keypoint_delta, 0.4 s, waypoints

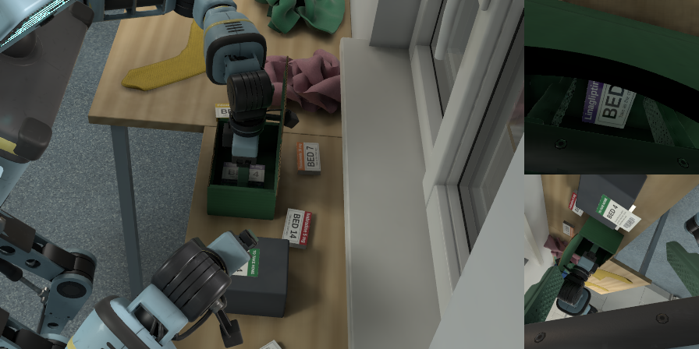R -11 834 624, 14 73 67, -74 53 -42, 110. L 28 1038 1014, 0 100 0, -6 0 -100, 72. Base. Camera 1070, 4 72 69, 100 -6 0

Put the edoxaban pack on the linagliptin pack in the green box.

R500501500 L493452514498500501501500501 B499500500
